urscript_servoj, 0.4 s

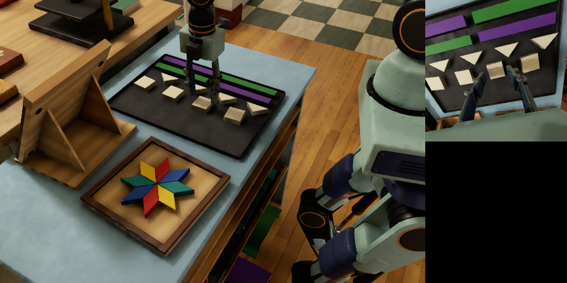R joints 37 44 25 110 -33 33 -66, 474 -136 57, 1 -1 -100, -97 24 -1, 57. Torso joints 405. Base. Camera 253 678 689, 17 -70 -70, -97 -23 0
servoj([0.6394, 0.7728, 0.4307, 1.9166, -0.5824, 0.5693, -1.1475])
rq_move(149)
set_torso([0.405])
set_base([0.000, 0.000, 0.0000])

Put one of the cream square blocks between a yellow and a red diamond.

servoj([0.6187, 0.8084, 0.4056, 1.9088, -0.6017, 0.5384, -1.1301])
